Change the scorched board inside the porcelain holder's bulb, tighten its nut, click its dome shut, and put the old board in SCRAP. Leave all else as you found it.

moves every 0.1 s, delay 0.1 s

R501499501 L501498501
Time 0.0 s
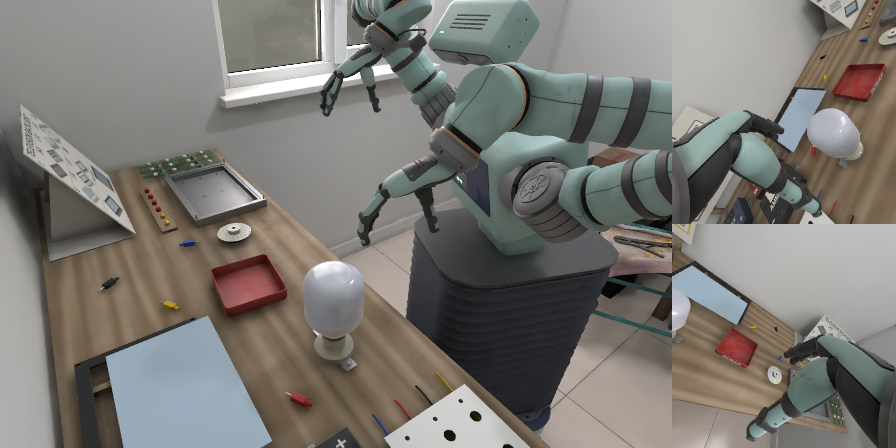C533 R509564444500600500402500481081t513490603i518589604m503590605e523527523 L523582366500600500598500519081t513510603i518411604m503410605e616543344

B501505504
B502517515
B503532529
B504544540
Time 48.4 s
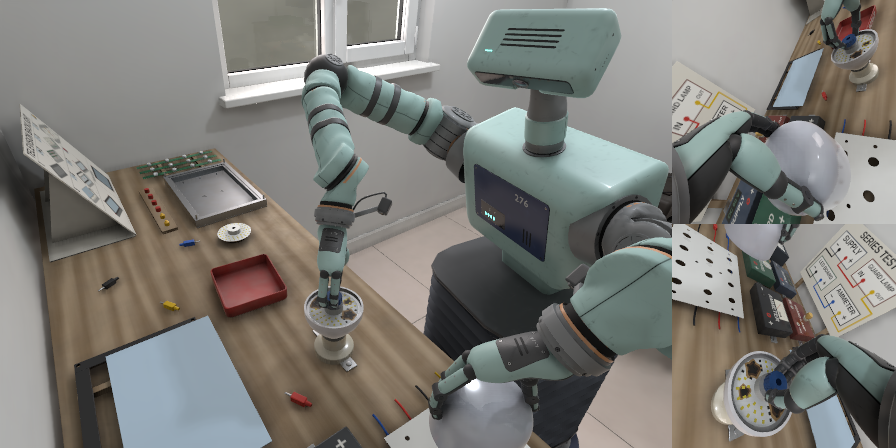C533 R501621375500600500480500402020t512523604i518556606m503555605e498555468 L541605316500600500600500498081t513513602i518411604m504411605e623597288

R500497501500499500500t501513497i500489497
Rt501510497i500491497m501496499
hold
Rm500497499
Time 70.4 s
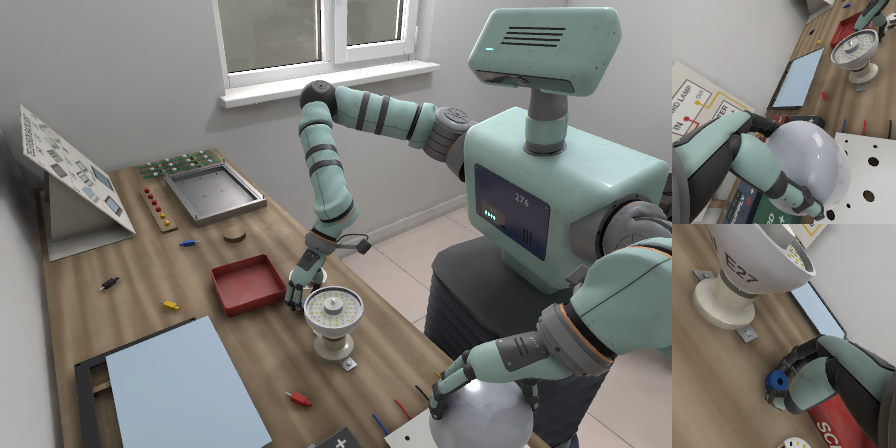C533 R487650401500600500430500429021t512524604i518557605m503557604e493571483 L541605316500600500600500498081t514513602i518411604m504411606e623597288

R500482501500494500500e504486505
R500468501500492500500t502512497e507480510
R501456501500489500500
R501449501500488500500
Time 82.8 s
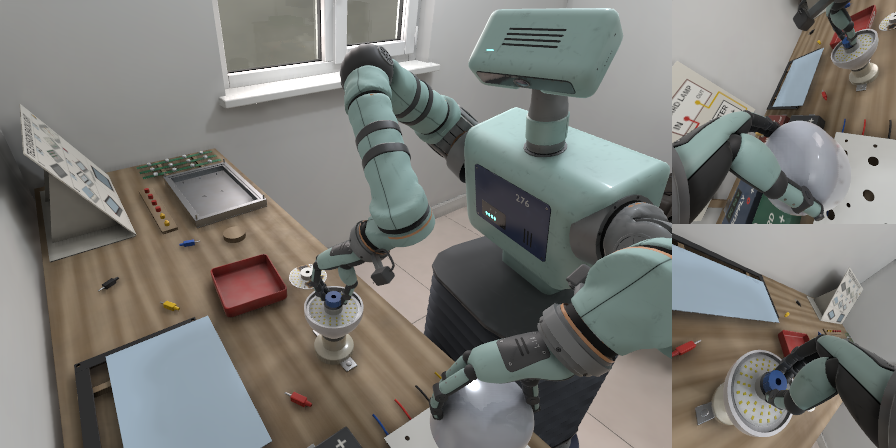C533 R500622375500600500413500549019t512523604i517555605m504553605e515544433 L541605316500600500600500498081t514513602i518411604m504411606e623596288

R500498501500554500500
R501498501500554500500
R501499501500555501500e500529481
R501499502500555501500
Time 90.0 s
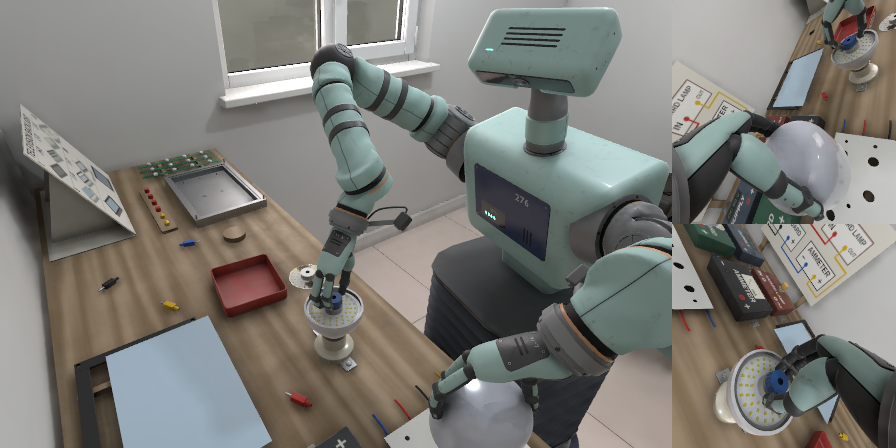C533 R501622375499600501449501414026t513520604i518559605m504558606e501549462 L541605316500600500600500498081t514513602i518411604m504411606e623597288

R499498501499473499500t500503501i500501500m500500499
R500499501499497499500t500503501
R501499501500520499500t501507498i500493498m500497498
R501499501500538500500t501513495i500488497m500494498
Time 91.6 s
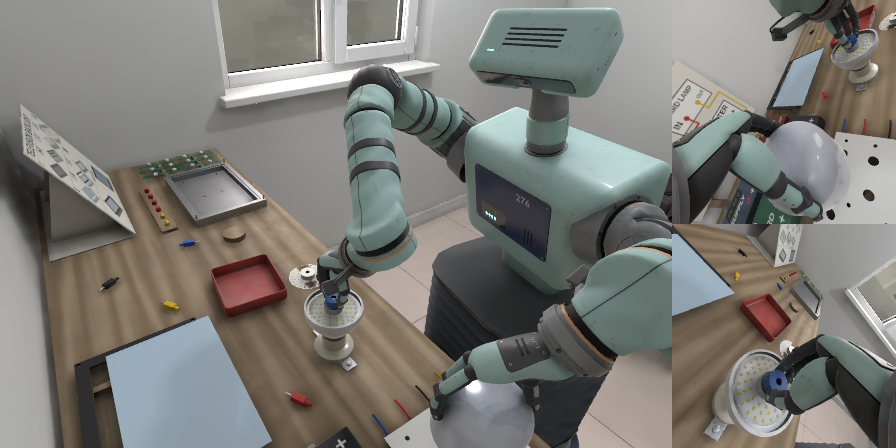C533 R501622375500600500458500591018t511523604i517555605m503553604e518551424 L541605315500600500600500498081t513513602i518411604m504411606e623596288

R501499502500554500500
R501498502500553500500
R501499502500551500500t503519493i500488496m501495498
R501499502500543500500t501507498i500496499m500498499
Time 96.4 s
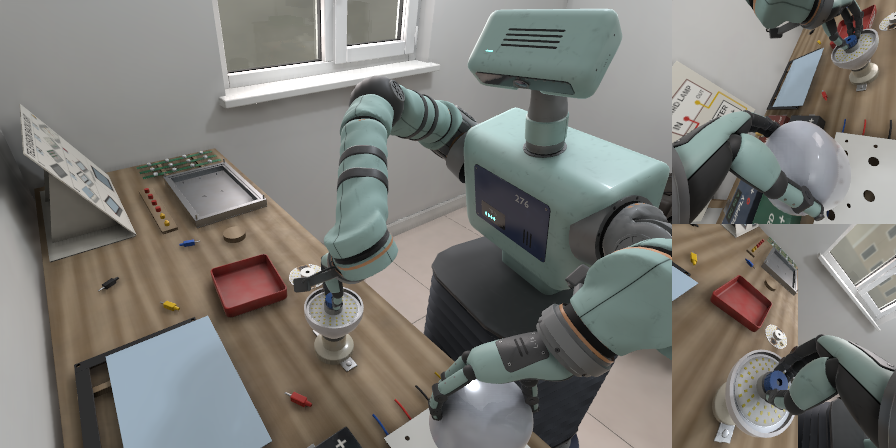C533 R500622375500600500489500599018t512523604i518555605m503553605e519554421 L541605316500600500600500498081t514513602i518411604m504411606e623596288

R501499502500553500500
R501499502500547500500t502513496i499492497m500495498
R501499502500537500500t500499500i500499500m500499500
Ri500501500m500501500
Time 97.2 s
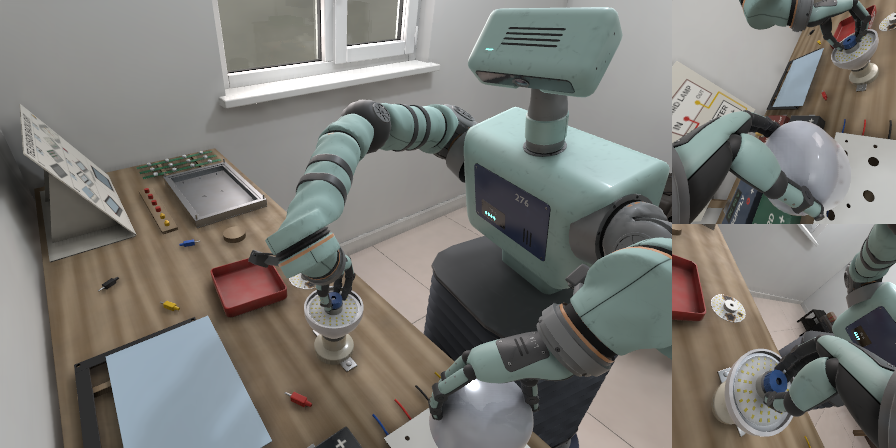C533 R501622375500600500541500591024t512520604i519558605m503556605e515564420 L541605316500600500600500498081t514513602i518411604m504411606e623597288

R501498503500446500500i499504500
R500498503500446500500t501498500m500503500
R500498502500447501500i499500500
R501498501500447501500
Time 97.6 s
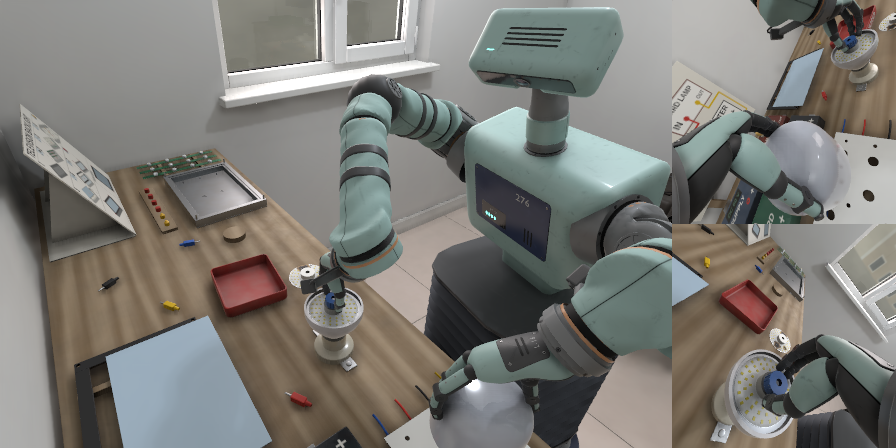C533 R500622375500600500460500592032t512517604i518562605m503562605e518554422 L541605316500600500600500498081t514513602i518411604m504411606e623596288

R501498501500447500500
R500498502500447500500
R500498502500447500500e482492533
R501498501499447499500
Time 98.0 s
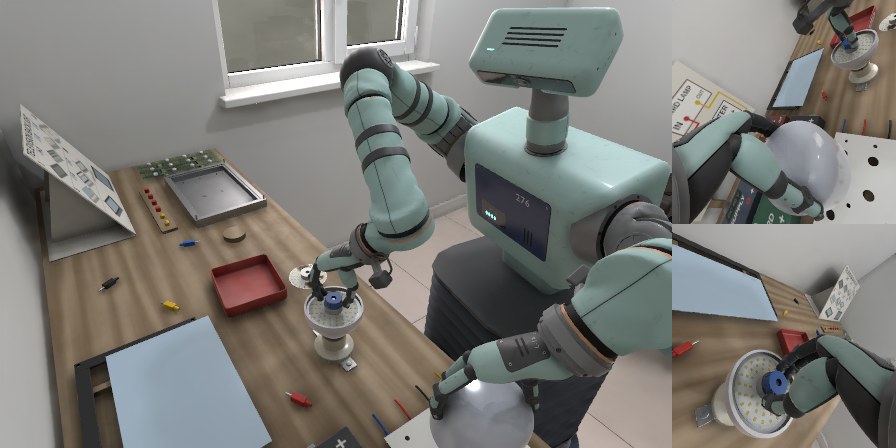C533 R500622375499600501405499532032t513517604i517561605m503561605e515545432 L541605316500600500600500498081t514513602i518411604m504411606e623597288

R500499501499448499500
R500499502500448500500
R500499502500447500500
R500499501500447499500t500504500i500495500m500495500
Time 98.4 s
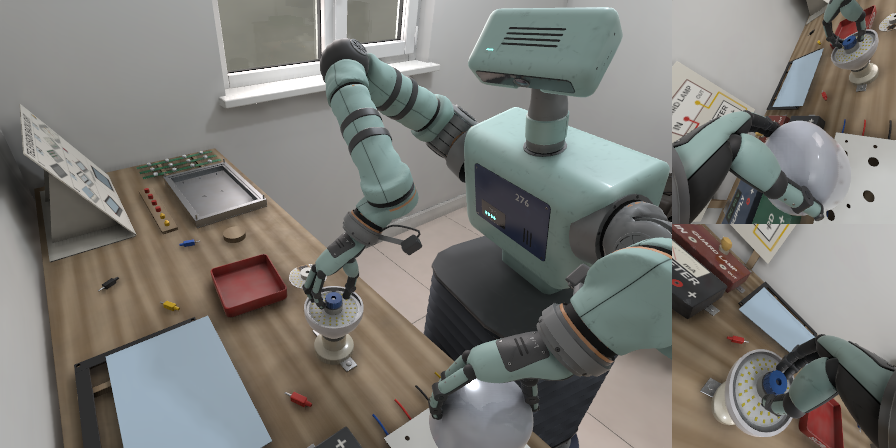C533 R501622375499600501412500452032t513517604i517561605m503561605e506545450 L541605316500600500600500498081t514513602i518411604m504411606e623597288

R500499501500447499500
R499499501499453499500t500504500i500495500m500494500
R499499501499463499500t500503501i500499500m500495500
R499499501499476499500t500503501
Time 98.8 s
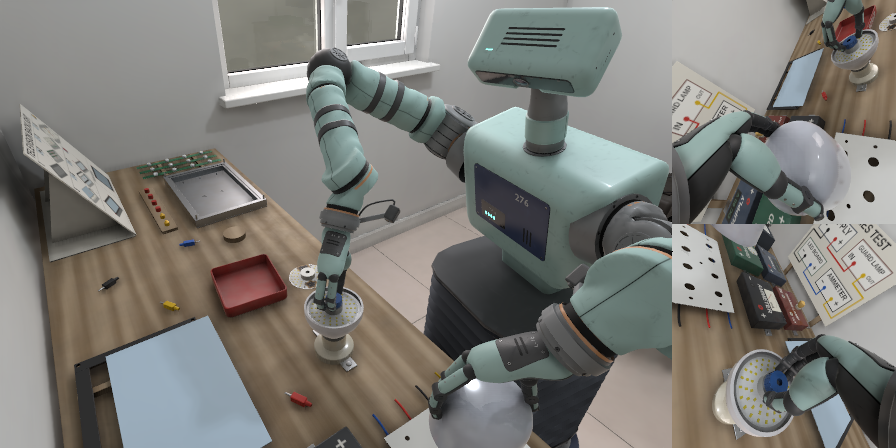C533 R501622375499600500469500405024t513521604i517558606m503556606e499551466 L541605316500600500600500498081t514513602i518411604m504411606e623597288

R500498501499490499500t500499500i500498500m500499500
Rt500509497i500492498m500497498
R501499501500500500500t501520493i500486496m501494497
Rt502527490i499482494m501491496
Rt501518494i499488496m501494498
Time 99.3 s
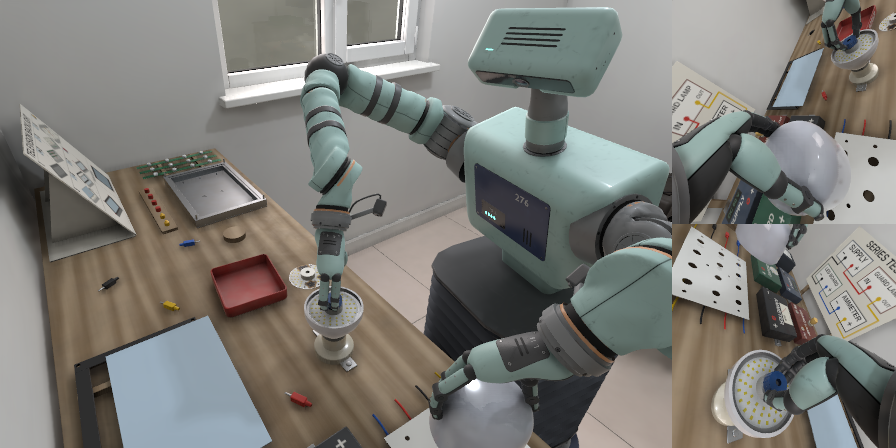C533 R500622375500600500484500401019t513523604i518555605m503554605e498554468 L541605316500600500600500498081t514513602i518411604m504411606e623597288

R500499502500502500500m500495498
R500499502500512500500
R501499502501525500500
R501499502501537500500t501517495
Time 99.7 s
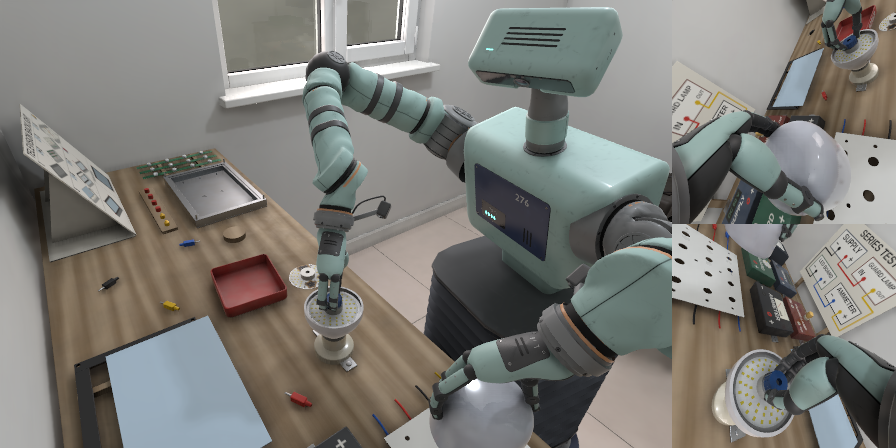C533 R500622375500600500471500404019t513523604i518556605m503554605e498553468 L541605316500600500600500498081t514513602i518411604m504411606e623597288

R500499502500546500500i500487496m501494498
R500499502500551500500t502520493i499485495m501493497
R500499502500552500500t503523491i499484494m501492497
R501499501500551501500t503524491i499483494
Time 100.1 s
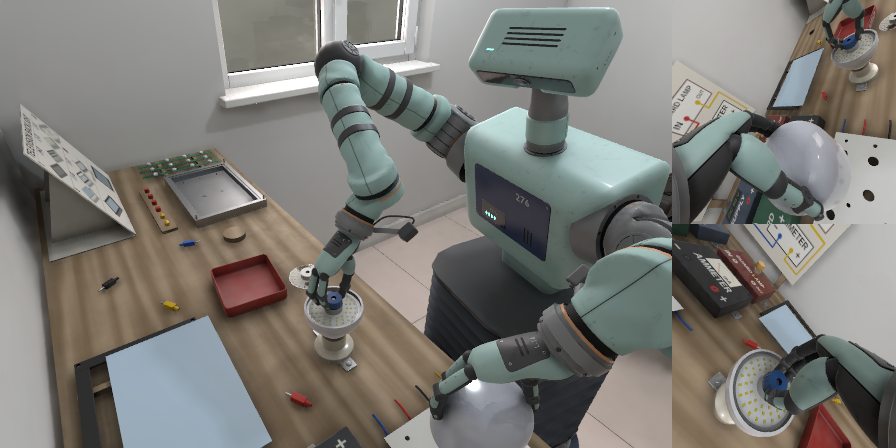C533 R500622375501600500416501446019t513523604i518556605m504554605e503546457 L541605316500600500600500498081t514513602i518411604m504411606e623597288

R501499502500551501500m500492497
R500499502500551500500
R500499502500551500500
R501499502500551500500
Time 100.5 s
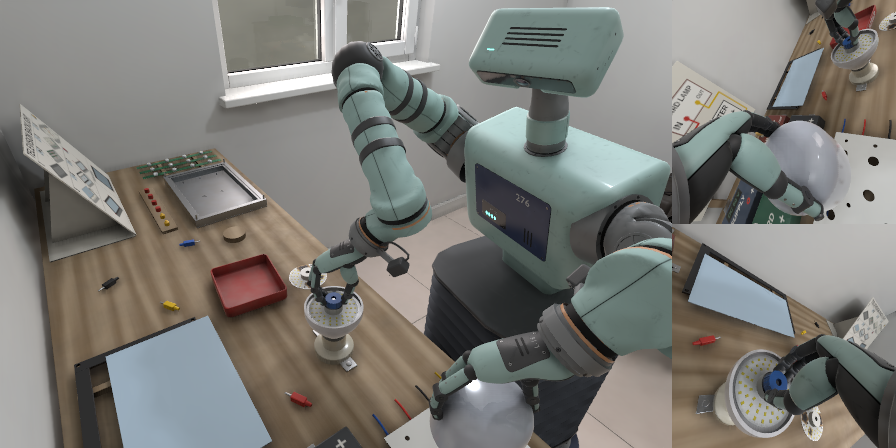C533 R500622375500600500402500522018t513523604i519554605m504553605e512544439 L541605315500600500600500498081t514513602i518411604m504411606e623596288

R501499502501551500500
R501499502501551500500
R501499502500550500500
R501499502500550500500
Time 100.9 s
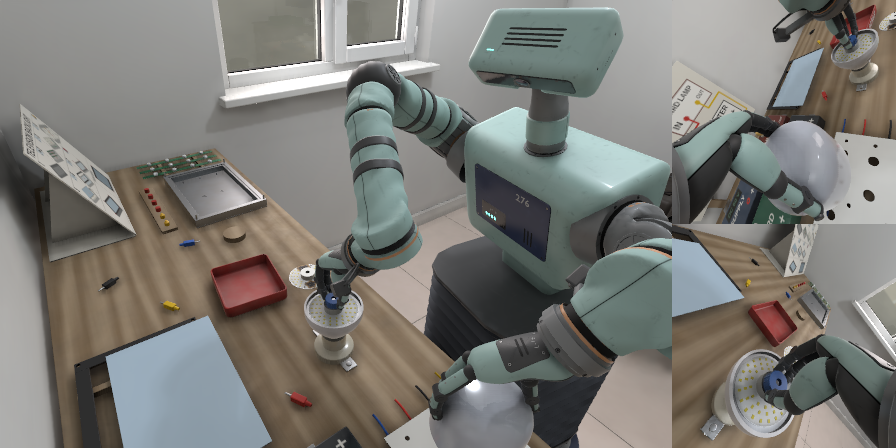C533 R500622375500600500448500585018t513523604i519554605m503553605e518550425 L541605315500600500600500498081t514513602i518411604m504411606e623596288

R501499502500550500500
R501499502500550501500t504525490
R501499502500549501500t503519493i498488496m500495498
R501499502500541500500t501507498i499496499m500498499
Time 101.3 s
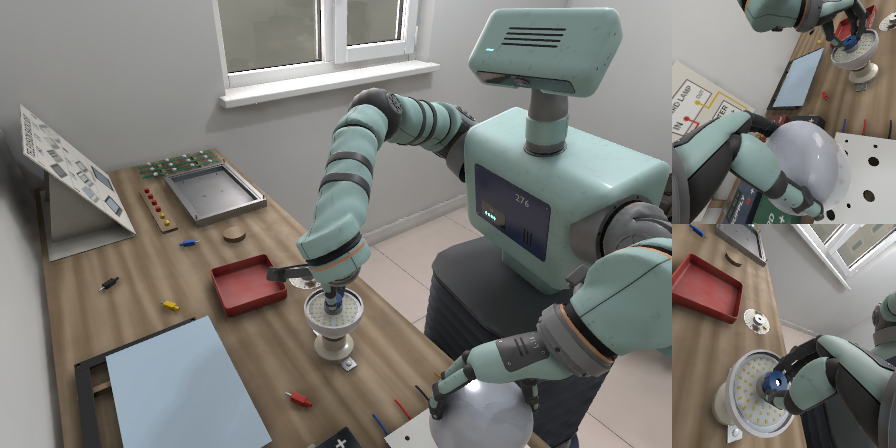C533 R501622375500600500523500597018t513523604i519555605m503553605e519559419 L541605316500600500600500498081t514513602i518411604m504411606e623596288

R501499502500528500500t500499500i500501500m500501500
R501499502500504500500t500498500
R500499502499480500500t500498500i500501500m500501500
R500499502499463500500t500498500i500502500m500502500
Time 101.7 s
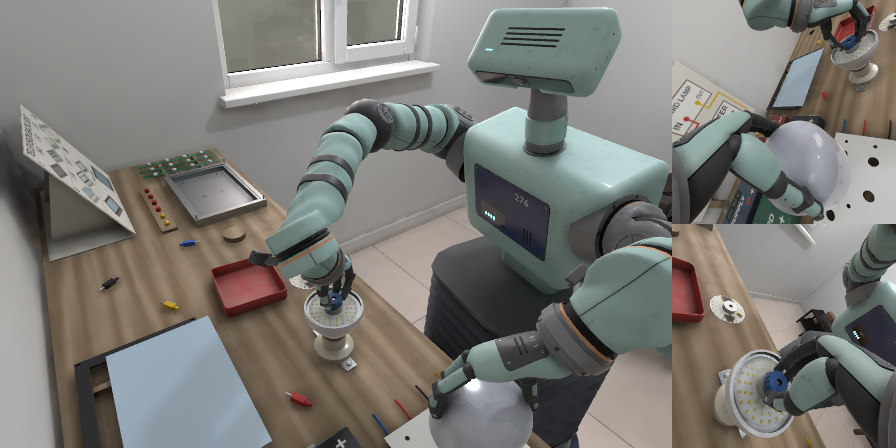C533 R500622375500600500546500589023t513521604i519557605m503555605e516563419 L541605316500600500600500498081t514513602i518411604m504411606e623596288

R500499503500453500500t500495500i500505500m500506500
R500499503500449500500t500496500i499506500m500507500
R500498502500449501500t500498500i499503500
R500498501500449501500m500502500e497482515
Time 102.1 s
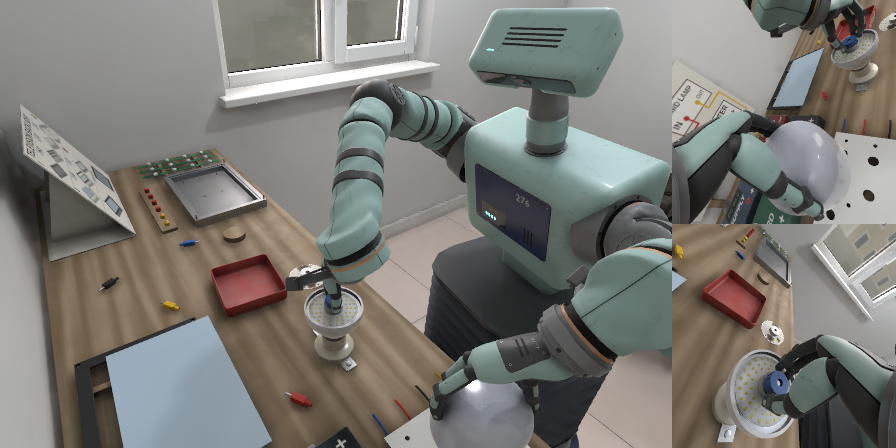C533 R500623375500600500476500597032t513517604i519562605m503561605e519556420 L541605315500600500600500498081t514513602i518411604m504411606e623596288

R501498501500450500500
R501498501500450500500
R501498501500450500500
R501498501500449500500
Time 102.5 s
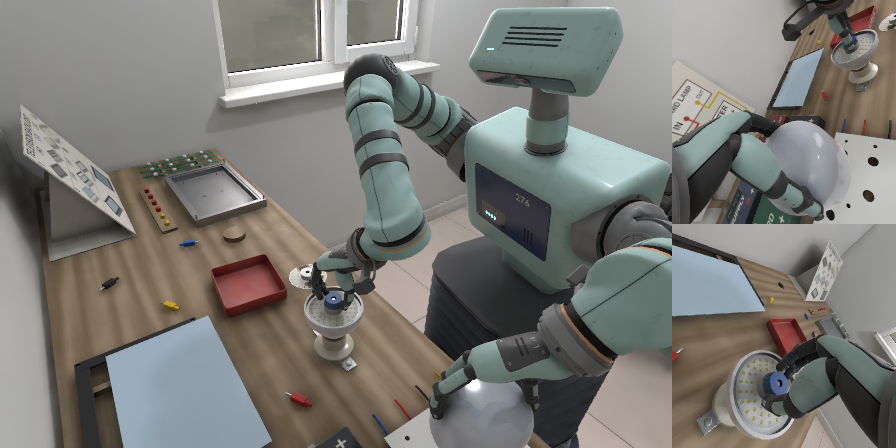C533 R500622375500600501414499552032t513517604i518562605m503562605e517547428 L541605316500600500600500498081t514513602i518411604m504411606e623596288

R501498501499450499500
R501499501499450499500
R501499502500450500500
R501499502500450500500
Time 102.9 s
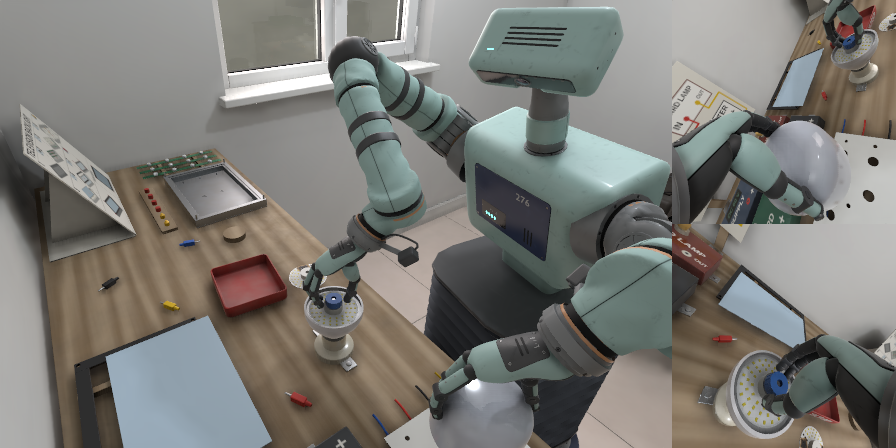C533 R500622375500600500403500475032t513517604i518562605m503562605e510543443 L541605316500600500600500498081t514513602i518411604m504411606e623597288

R501499502500450499500t500502500i500497500m500498500
R500499502500450499500t500504500i500495500m500496500
R499499502499451499500m500496500
R499499501499460499500t500504500i500495500m500496500
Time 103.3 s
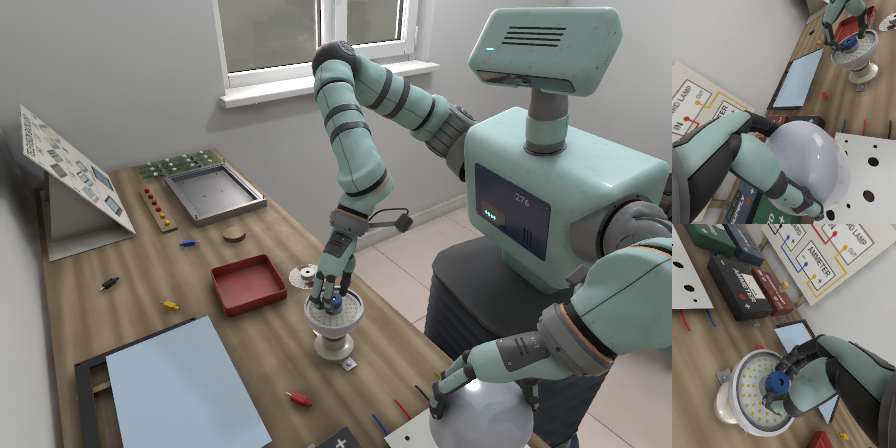C533 R501623375499600501449501414027t513519604i518559605m503559605e502547461 L541605316500600500600500498081t514513602i518411604m504411606e623597288

R499498501499473499500i499500500m500496500
R500498501500496499500t500503500m500495500
R500499501500518500500i500496499m500499500
R501499501500535500500t501513496i500489497m501497498
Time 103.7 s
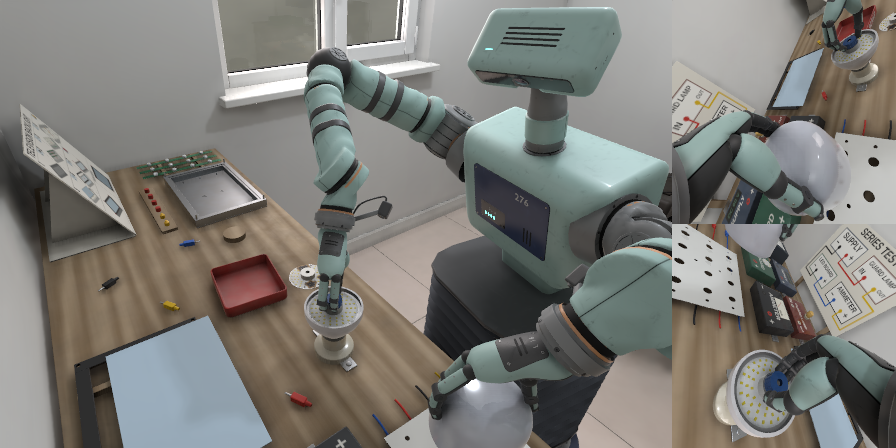C533 R501622375500600500471500404023t513521604i517558605m503556605e499551467 L541605316500600500600500498081t514513602i518411604m504411606e623597288

R501499501500546500500t502523492i500483495m501494497
R500499501500550500500t503524491i499483494m501492496
R499499501500550500500t504523491i499483494m500491497
R499499501500550501500i498483494m500491497
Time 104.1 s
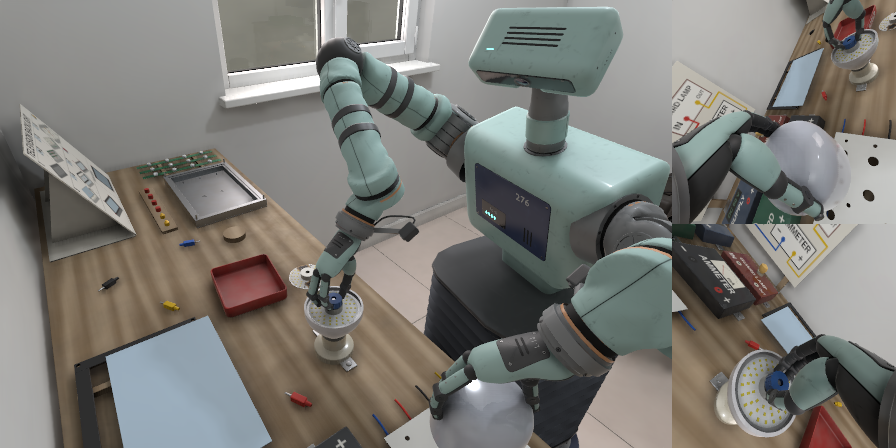C533 R501622375501600500417501444019t512524604i519555605m504556604e504545456 L541605316500600500600500498081t514513602i518411604m504411606e623597288

R499498501500550501500t503517495i498488497m500494499
R499498502500550501500t503518494i498488496
R500499502500550500500t503521493i499486496m500494498
R500499502500549500500t504524491i499485494m500493497
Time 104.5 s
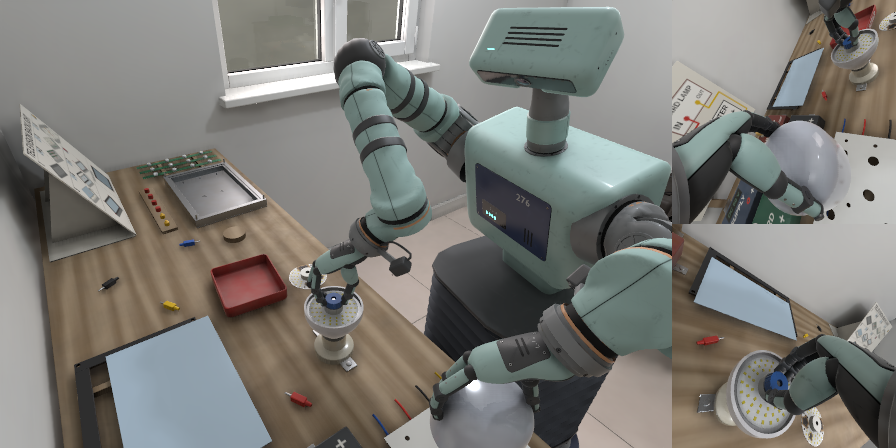C533 R500622375500600500402500518019t513523604i518555605m503555605e513543439 L541605315500600500600500498081t514513602i518411604m504411606e623596288

R500499503501549500500t504522492i499486495
R500499503501549500500t506517495i499489497m500495498
R501499503500548500500t508520493i498488496m500494498
R502499504500540500500t511523492i498487495m501492497
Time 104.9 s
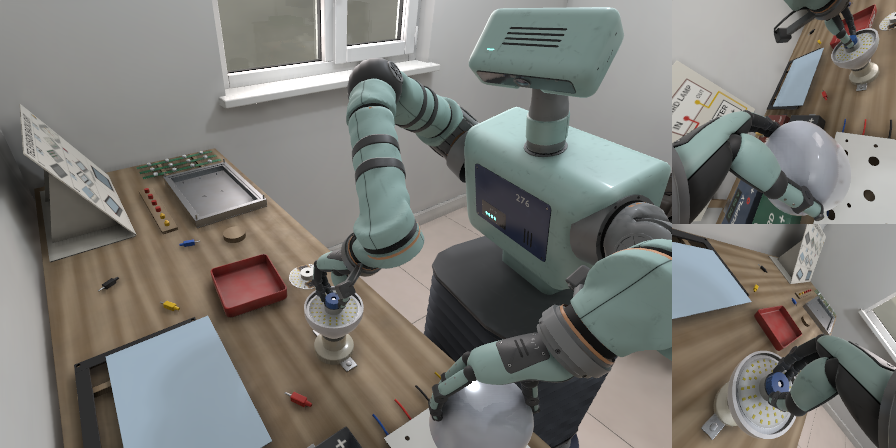C533 R500622375500600500441500581019t507523603i519553605m503556605e519548425 L541605315500600500600500498081t514513602i518411604m504411606e623596288

R502499503500529500500t512525490i498485494m501491496
R501499502500516500500t513526490i498484494m501493497
hold
Rt511525490
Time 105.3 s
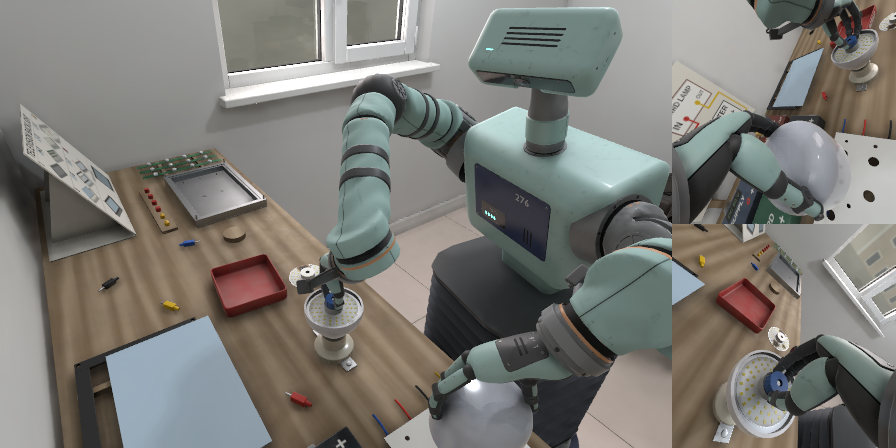C533 R500622375500600500474500597018t509523604i519554605m504555605e520553420 L540605316500600500600500498081t514513602i518411604m504411606e623596288

hold
R501499502500501500500
R501499502500509500500t511525490
R501499503499518500500
R501499503499527500500e493517496
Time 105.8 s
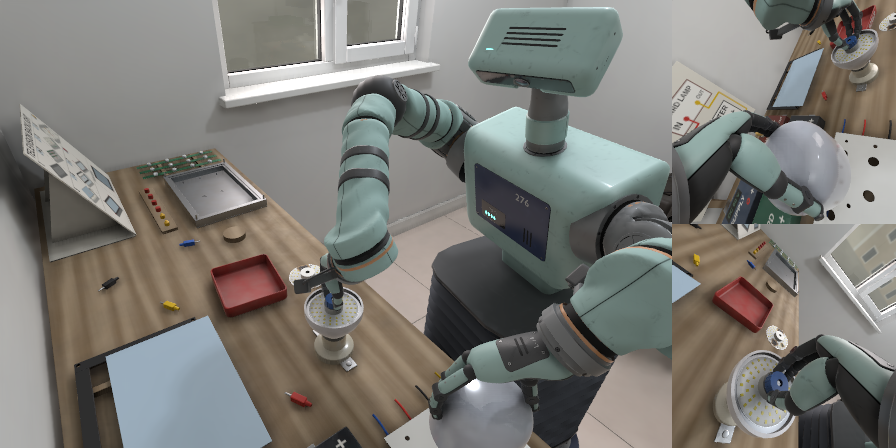C533 R500622375500600501480499598019t510523604i519554605m504555605e520554420 L541605316500600500600500498081t514513602i518411604m504411606e623596288

R502499503500532500500t513526490
R500499503500529500500
R499499502500523499500
R499499503500513500500
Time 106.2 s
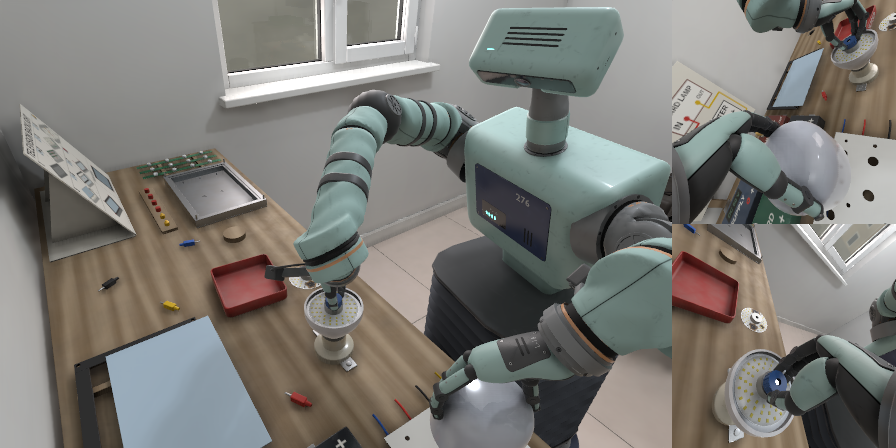C533 R501622375500600500522500598019t510523604i519555605m504554604e518560419 L541605316500600500600500498081t514513602i518411604m504411606e623596288

hold
hold
Rt505520493i499487495m500495498
R502498502t496504499i500496499m500498500
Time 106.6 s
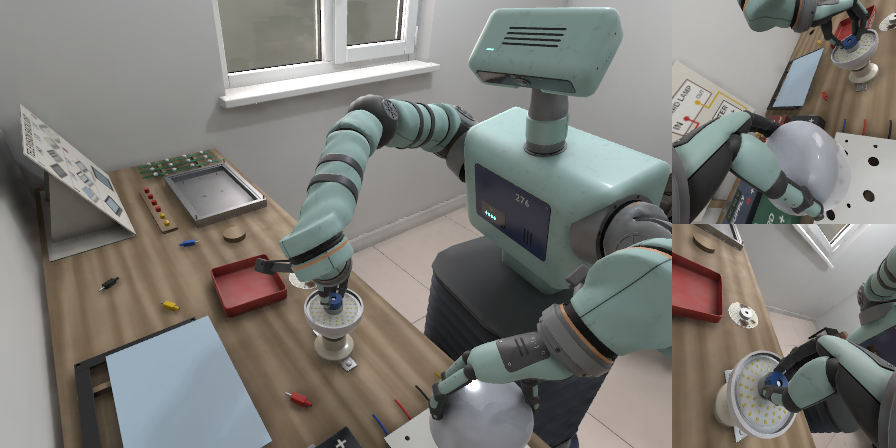C533 R500622375500600501533499594016t521526604i518554605m504554604e517562419 L541605316500600500600500498081t514513602i518411604m504411606e623596288

Rt493497500i500502500m500501500
R502498502499498500500t494496500i500502500m500502500
R502499502499488500500t495496500i500503500m500502500
R501499501500475500500t497497500i500503500m500503500
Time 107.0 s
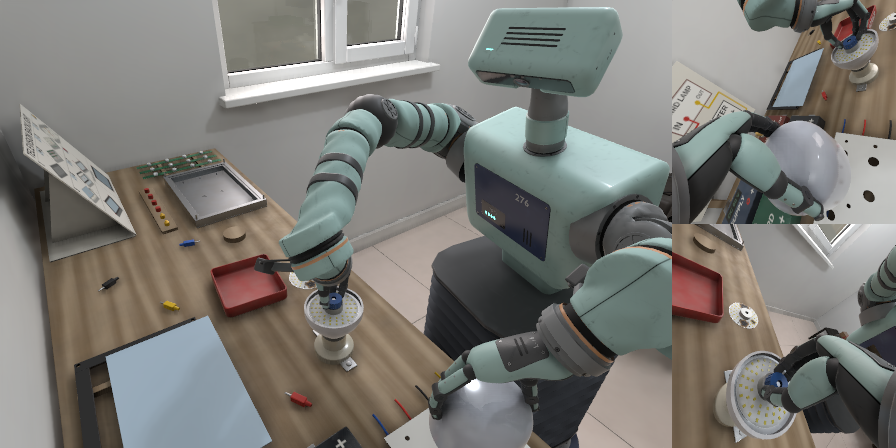C533 R500622375500600500532500595021t518522604i518556605m503556605e517561419 L541605316500600500600500498081t514513602i518411604m504411606e623596288

R501499501500462500500t498494500i500505500m500505500
R501499502500453500500t498496500
R500498502500449500500i499503500e498482513
R500498501500448500500t498500500
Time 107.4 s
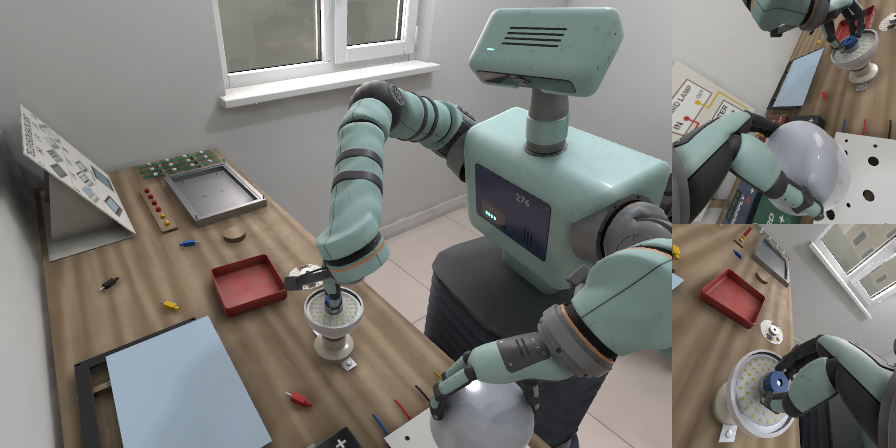C533 R500623375500600500478500598031t515517604i519560605m503560605e519555420 L541605315500600500600500498081t514513602i518411604m504411606e623596288

R501498501500449500500
R501498501499449500500t499503500i500498500m500498500
R501498501499448500500t499504500i500496500m500496500
R501498501500450500500i500496500
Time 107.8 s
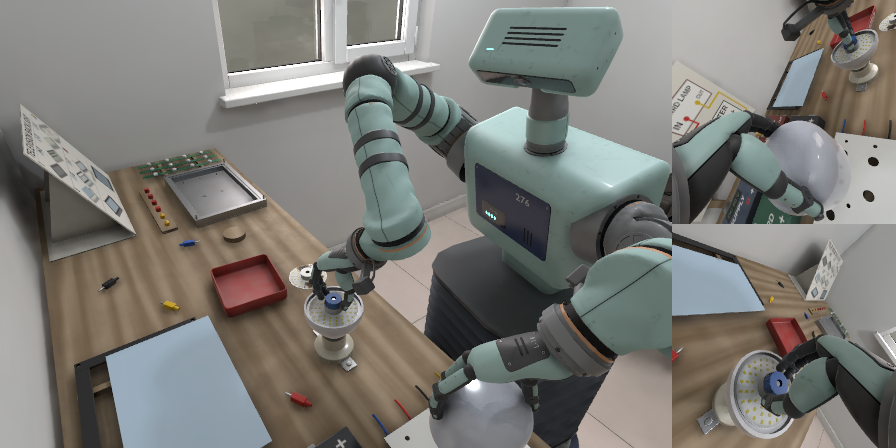C533 R500622375500600500415500552031t513517604i518561605m503561605e516546430 L541605316500600500600500498081t514513602i518411604m504411606e623596288

R501499502500459500500t500503500i500496500m500496500
R501499502500472500500t500503500i500496500m500496500
R501498501499494500500t500498500i500498500m500496500
R501499501499516500500t500503499i500497499m501500500
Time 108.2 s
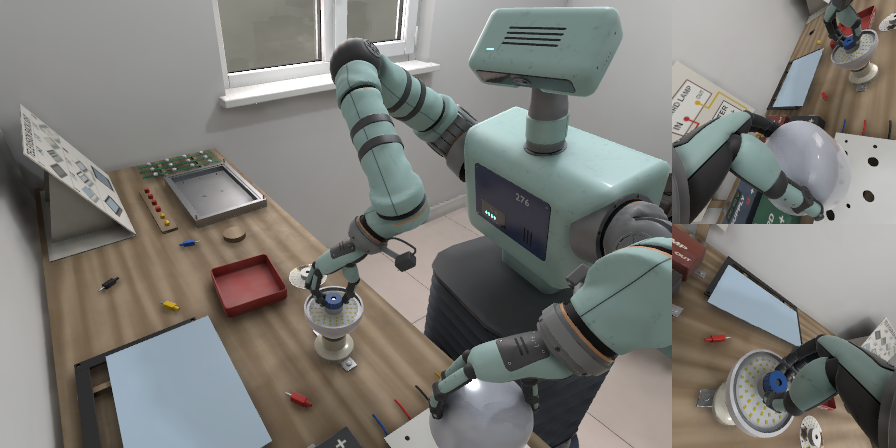C533 R500622375500600501400500492023t513521604i518557605m503556605e511543442 L541605316500600500600500498081t514513602i518411604m504411606e623597288

R500499501500531500500t501514497i500491497m500498499
R500499501500540500500t502524493i499485495m500494498
R501498501500544500500t503525492i499485495m500492497
R500498502500544500500t505518495i499488497m500494498e509515475
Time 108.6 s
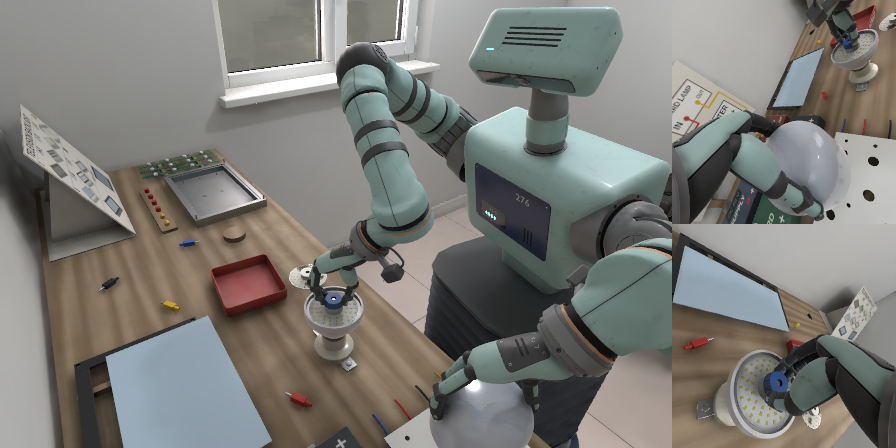C533 R500622375500600500405500532020t510523604i518555605m504555605e515545434 L541605315500600500600500498081t514513602i518411604m504411606e623597288

R500499503500543500500t508519494i499487496m500492497
R501498504500542500500t512522493i498486496m500491497
R501499502500535500500t513524491i498485494
R501499501500526500500t515525491i498484494
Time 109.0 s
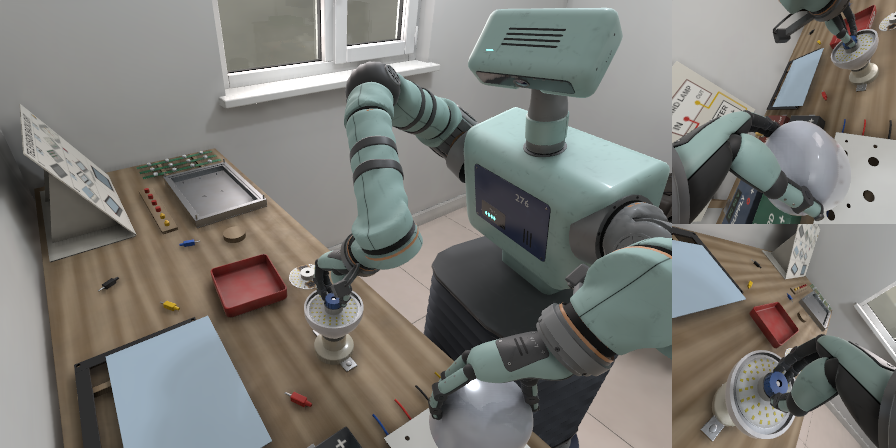C533 R500622375500600500444500583017t504524603i519554605m503553604e518551424 L541605316500600500600500498081t514513602i518411604m504411606e623596288

R499499500500515500500i499483493
R498499500t516522491i499482493m500496498
Rt517521492i499484494
Rt518520493m500497499
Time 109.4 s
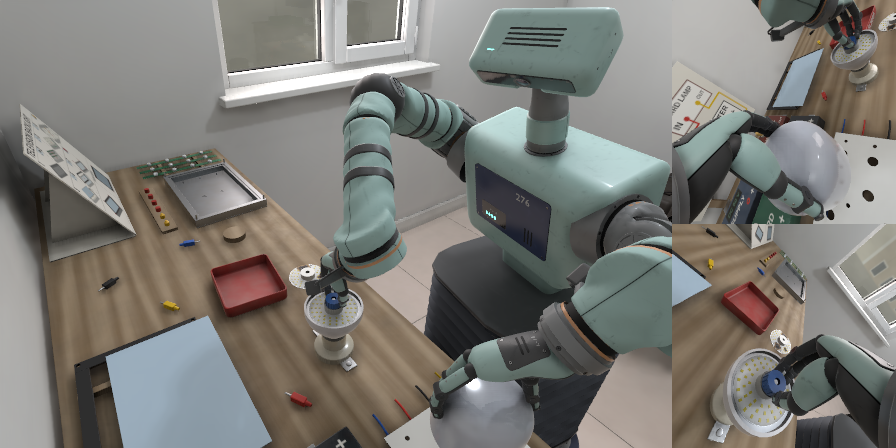C533 R501622376500600501467499594014t504526603i519554605m503551604e519554421 L541605316500600500600500498081t514513602i518411604m504411606e623597288

Rt514514496i498488496m500498499 Lt497477503i498530503m501515501
R497498500t505505499i499496499m500499500 Lt498474503i498532502m501516501
Rt499500500i499500500m500501500 Lt498473503
Rt500499500i500501500m500501500 Lm501517501
R499498501t501498500i500502500m500501500
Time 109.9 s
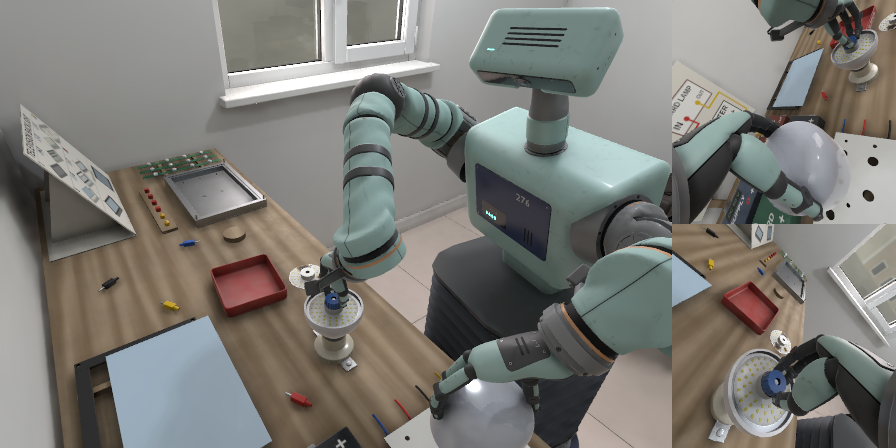C533 R501622375500600501467499594016t503526603i519556605m503552604e519554421 L541605316500600500600500498081t513513602i518411604m504411606e623597288

Rt502498500i500502500m500502500
R499497501t504494501i500505500m500505500
R500491502499497500500t507487501i499510500m501513500
R500484503499494500500t507495501i499501499m501507500
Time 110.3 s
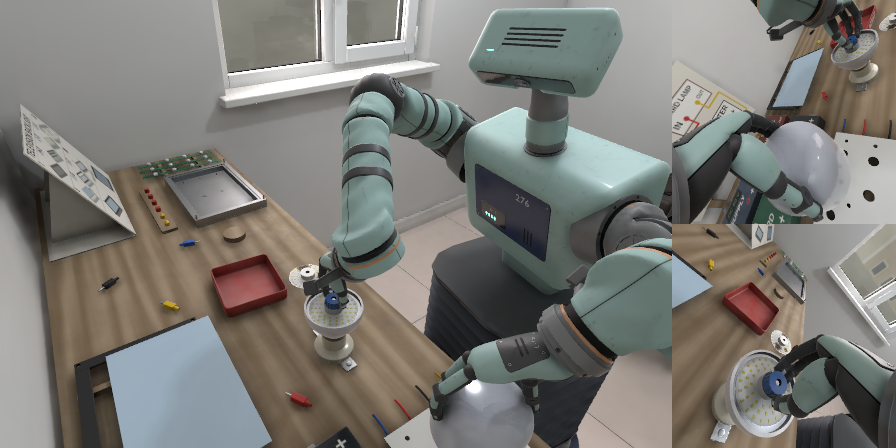C533 R500622375500600501467500594022t504522603i519559606m503556604e519553421 L541605315500600500600500498081t513513602i518411604m504411606e623597288

R499476507500490500500t506494501i499504500m501507501
R497472514500487500500t503493501i500507500m500508501 L500498503
R492478528500485500500t502487500i500514500m500513500 L496498509
R486486541500484500500t501483500i500517500m500516500 L490498517499500499500
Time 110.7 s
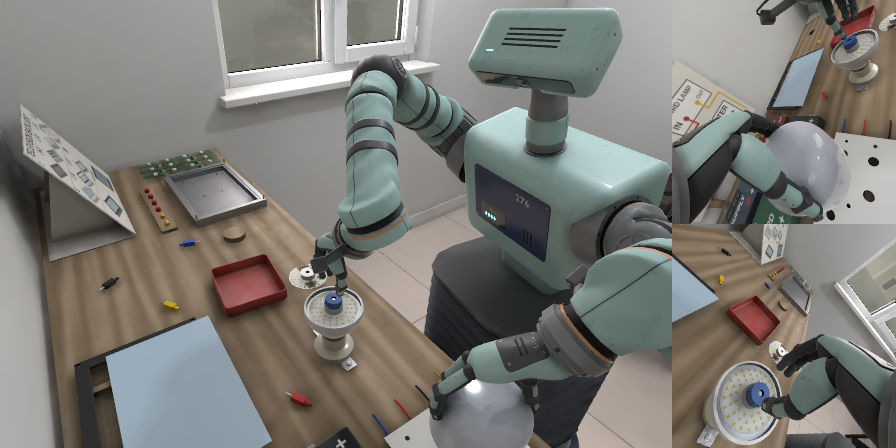C533 R499613378500600500454500589040t511513604i518565605m504566605e520545427 L540605316500600500600500498081t513513602i518411604m504411606e622596288

R484492548500485500500t501482499i500516500m500517500 L481498528500500498500e470488498
R484494549500485500500t501485499i500514499m500514500 L474497537500500498500e454492499
R484494548501485500500 L471497543500500498500e443496503
R484493548501485500500 L469498546500500498500e436498509
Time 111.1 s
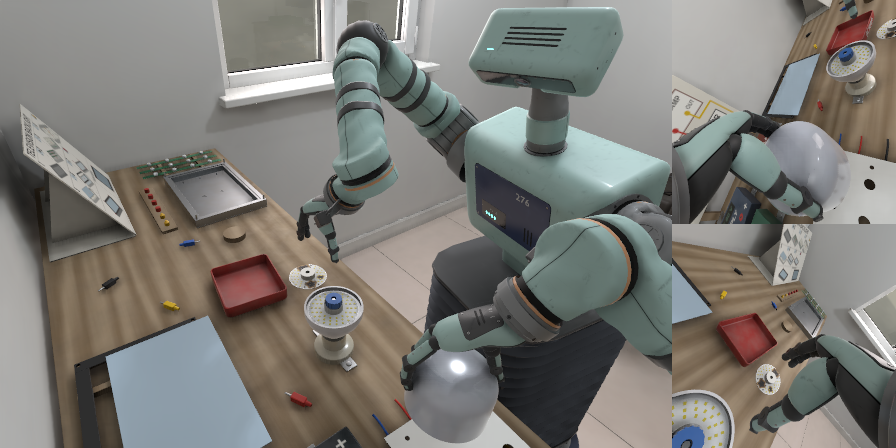C533 R493609397500600499434501575080t512493604i518586605m503586605e514536448 L533605327503600500600497498081t513513602i518411604m504411606e610591288

R484493549501485500500 L469497547501500498500e436498515
R485494549500485500500 L469497548501500498500e439497520
R485493548500485500500 L468497548500500498500e442496525
R484493548501485500500e501511560 L468498548500500498500e445496530
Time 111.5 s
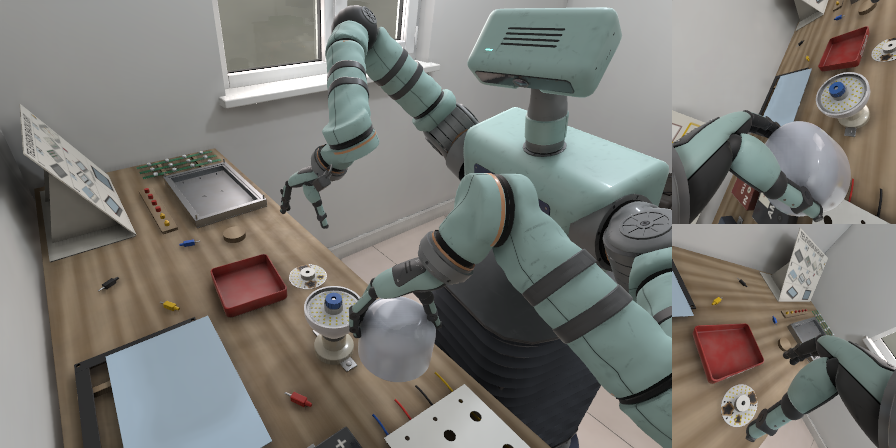C533 R485607418500600499418500557081t513489603i518588605m503589605e512533474 L519605347507600500600493498081t513513602i518411604m504411606e583589294

R485494545501486500500e502519559 L469498547501500498500t500473503e450496533
R487495540500488500500e505521552 L470499545501500498500e456497534
R491495529500491501500e504519539 L475501537e466501531
R495496519501494501500e503513523 L482505527501500499500e476505524
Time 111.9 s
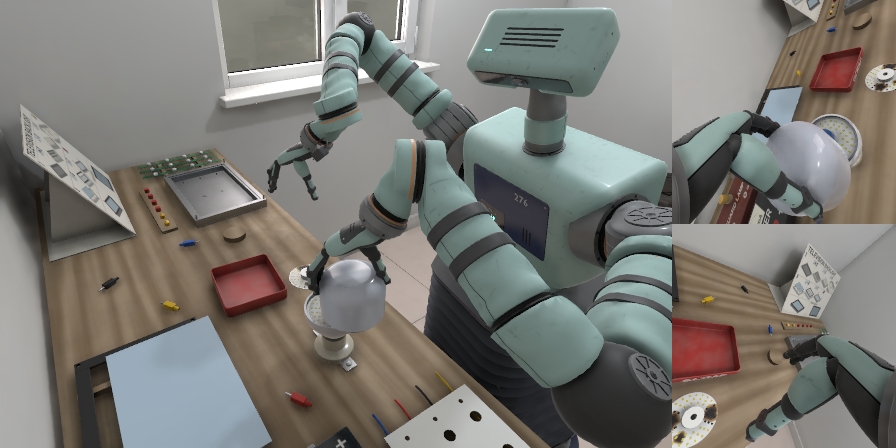C533 R478605438501600499407501538081t513489603i518588605m503589605e514540500 L505605367512599500599488498081t513513602i518411604m504411606e561585308

R499498508 L491510514501500498500e487510514
R501498501 L498513504
R502498498500500500500 L501508500
R502498499
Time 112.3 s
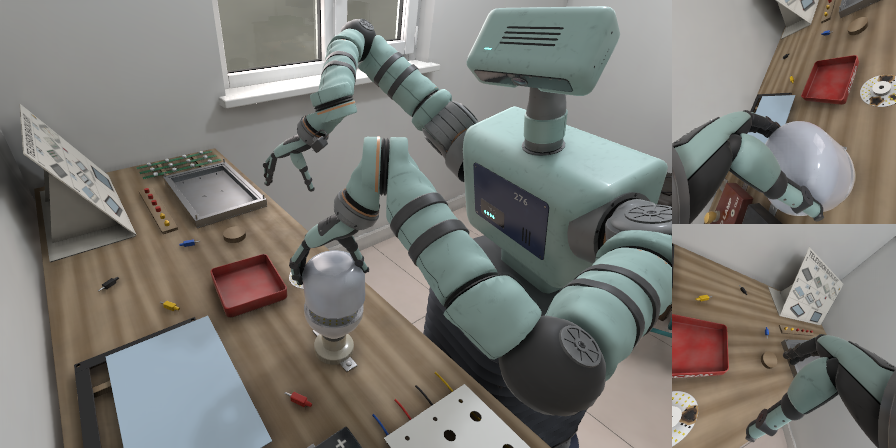C533 R477604443500600500406500533081t513489603i518588605m503589605e516543507 L499609375514599500599486498081t513513602i518411604m504411606e554587315

hold
hold
R501499500
hold
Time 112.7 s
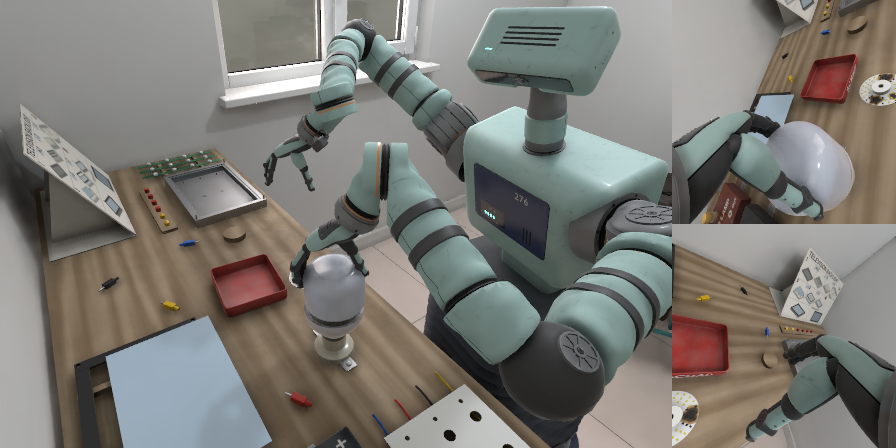C533 R477604443500600500405500533081t513489603i518588605m503589605e516543507 L499610375514599501599486498081t513513602i518411604m504411606e554588315

R501498499
R501498498
hold
hold
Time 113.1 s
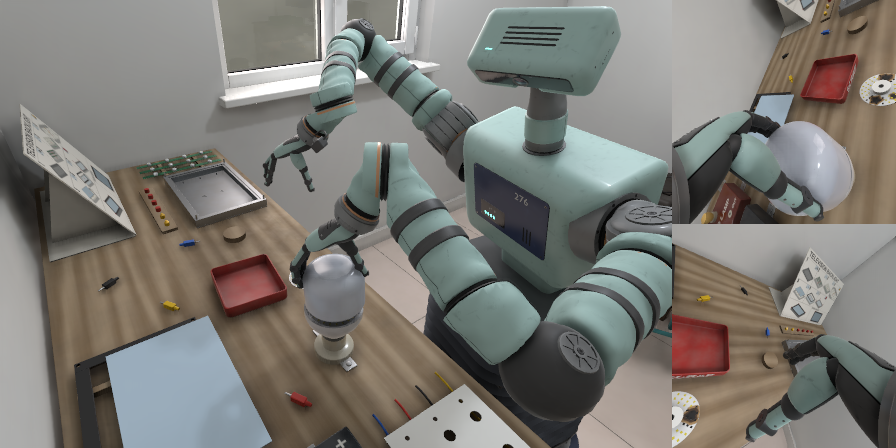C533 R477604443500600500405500533081t513489603i518588605m503589605e516543507 L499610375514599501599486498081t513513602i518411604m504411606e554588315

L501499500500500499500
hold
hold
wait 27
L500502500498501499500
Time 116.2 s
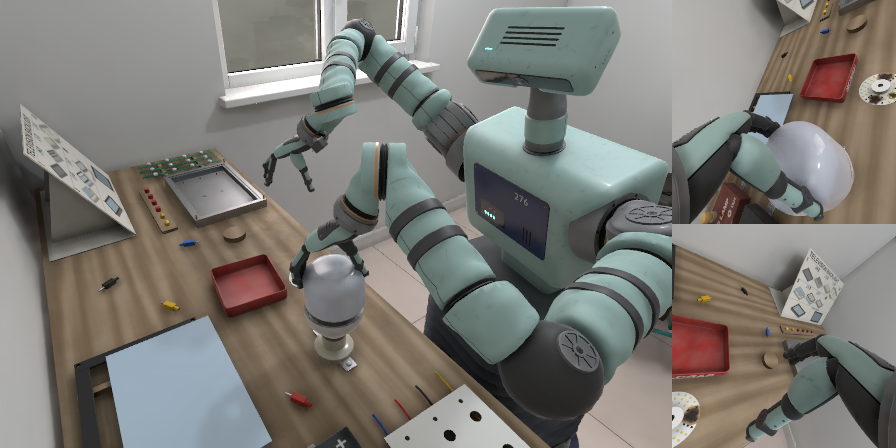C533 R477604443500600500405500533081t513489603i518588605m503589605e516543507 L499610375515599501599485498081t513513602i518411604m504411606e554588315

L499505500497501497500
L498503500
L497501500499500499500
L497500500
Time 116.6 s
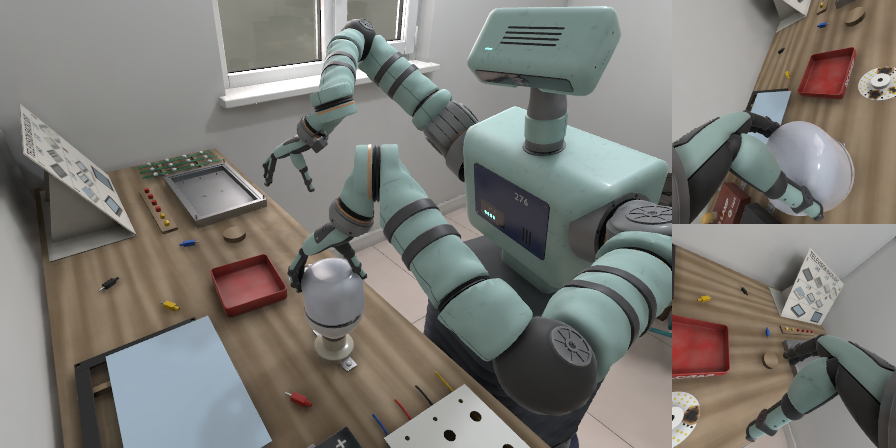C533 R477604443500600500405500533081t513489603i518588605m503589605e516543507 L498612375518598498598482498081t513513602i518411604m504411606e553588316

L498499500500500502500
L500499500500500504500
R501499500 L502500499500500505500
L504501499500500506500
